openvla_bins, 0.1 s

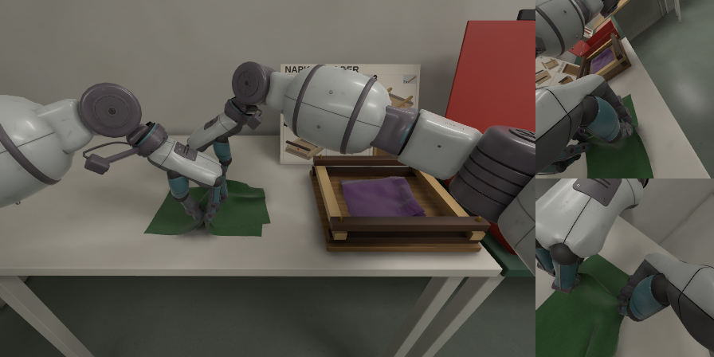R -137 -1 642, 0 81 58, -100 -1 1, 0, tips 22 45 154, 30 64 155, 6 60 155. L -132 71 540, 0 79 62, -99 6 -8, 0, tips 22 -45 153, 30 -64 155, 6 -62 155. Base. Head 0 35. Camera 433, 0 -81 -58

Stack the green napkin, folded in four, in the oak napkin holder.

130 120 122 128 128 128 0 128 128 128 128 128 128 128 128 128 130 121 123 128 128 128 0 128 128 128 128 128 128 128 128 128 128 128 128 128 128
